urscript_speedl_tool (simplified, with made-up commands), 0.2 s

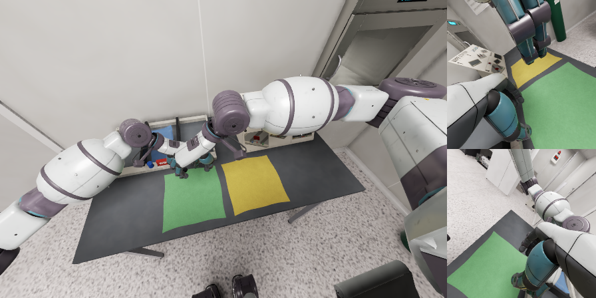R -96 451 264, -2 99 10, -97 0 -26, 56, tips 21 19 153, 30 96 154, 6 96 154. L -166 566 355, 0 100 3, -97 1 -23, 56, tips 21 -20 154, 30 -96 155, 6 -97 154. Base. Head -15 52. Camera 643, 0 78 62, 100 0 0

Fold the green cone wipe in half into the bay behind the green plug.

right: speedl(in_tool([0.150, 0.061, 0.163, -0.01, 0.14, 0.00]), a=5)
right: rq_move(134)
right: set_thumb([0.000, 0.000, 0.000])
right: set_index([0.000, 0.000, 0.000])
right: set_middle([0.000, 0.000, 0.000])
left: speedl(in_tool([0.094, -0.013, 0.069, -0.02, 0.02, 0.03]), a=5)
left: rq_move(134)
left: set_thumb([0.000, 0.000, 0.000])
left: set_index([0.000, 0.000, 0.000])
left: set_middle([0.000, 0.000, 0.000])
set_base([0.000, 0.000, 0.00])
set_head([0.00, 0.00])
